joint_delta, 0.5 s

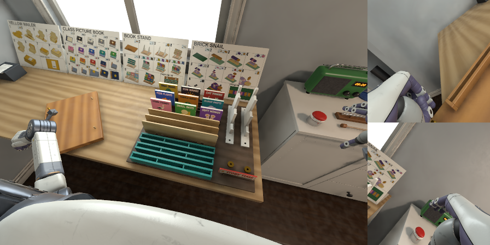R joints -28 64 30 130 36 -43 37, 501 -405 288, 53 0 -85, 85 0 53, 96, tips 15 -12 123, 21 106 124, 4 106 125, -13 107 122, -28 104 102. L joints 1 28 44 77 -29 -69 65, 287 787 33, -7 30 -95, 23 -92 -31, 0, tips 21 -44 80, 17 -48 124, 6 -44 74, -10 -40 66, -22 -39 59. Torso joints 717. Base. Head 14 53. Camera 122 18 661, 59 15 -80, 24 -97 0

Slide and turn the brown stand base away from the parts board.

R503502497499499500502500t500500500i500500500m500500500r500500500l500500500 L477443476581482483497500t500500500i500501500m501500501r500500500l500500500 B500500500
